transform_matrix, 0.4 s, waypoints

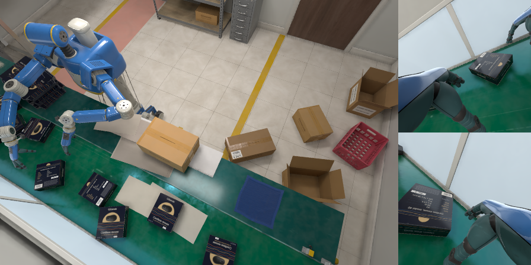R 747 65 884, -7 24 -97, 96 29 0, 96, tips 15 -12 123, 21 106 124, 4 106 125. L 532 289 939, 10 -20 -98, -93 -37 -2, 96, tips 15 12 123, 21 -106 124, 4 -106 125. Base. Camera 512 1301 2130, -35 -25 -90, -50 87 -5
right matrix: -0.277 0.958 -0.074 0.747 0.928 0.287 0.239 0.065 0.250 -0.003 -0.968 0.884; gripper: 0.096; thumb: 0.015 -0.012 0.123; index: 0.021 0.106 0.124; middle: 0.004 0.106 0.125
left matrix: 0.362 -0.927 0.096 0.532 -0.906 -0.374 -0.197 0.289 0.219 -0.016 -0.976 0.939; gripper: 0.096; thumb: 0.015 0.012 0.123; index: 0.021 -0.106 0.124; middle: 0.004 -0.106 0.125
base: 0.000 0.000 0.000

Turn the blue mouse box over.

right matrix: -0.277 0.958 -0.074 0.747 0.927 0.287 0.240 0.064 0.251 -0.002 -0.968 0.885
left matrix: 0.495 -0.854 0.160 0.591 -0.814 -0.521 -0.259 0.231 0.305 -0.002 -0.952 0.885
